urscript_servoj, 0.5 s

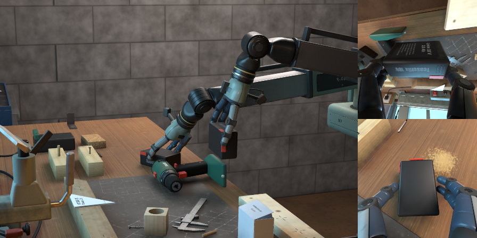R joints -6 85 226 -38 -71 164, 769 -236 41, 32 -56 -77, -86 -51 0, 78, tips 0 -47 145, 12 48 147, -12 48 147. L joints -6 102 164 6 -82 -93, 697 73 176, 32 -13 -94, 19 98 -7, 109, tips 0 61 148, 12 -66 147, -12 -64 148. Torso joints 677. Camera 1273 1494 542, -30 -93 -21, -95 31 0
servoj([-0.1076, 1.4815, 0.226, -0.6710, -1.2340, 2.8617]) # right
rq_move(97) # right
set_thumb([0.000, -0.047, 0.145]) # right
set_index([0.012, 0.048, 0.147]) # right
set_middle([-0.012, 0.048, 0.147]) # right
servoj([-0.1128, 1.7758, 0.164, 0.0962, -1.4368, -1.6309]) # left
rq_move(35) # left
set_thumb([0.000, 0.061, 0.148]) # left
set_index([0.012, -0.066, 0.147]) # left
set_middle([-0.012, -0.064, 0.148]) # left
set_torso([0.677])

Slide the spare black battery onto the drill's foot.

servoj([-0.1063, 1.4701, 0.226, -0.6729, -1.2230, 2.8681]) # right
rq_move(148) # right
set_thumb([0.000, -0.014, 0.139]) # right
set_index([0.012, 0.015, 0.142]) # right
set_middle([-0.012, 0.015, 0.142]) # right
servoj([-0.1128, 1.7775, 0.164, 0.0966, -1.4391, -1.6307]) # left
rq_move(66) # left
set_thumb([0.000, 0.029, 0.148]) # left
set_index([0.012, -0.046, 0.150]) # left
set_middle([-0.012, -0.046, 0.150]) # left
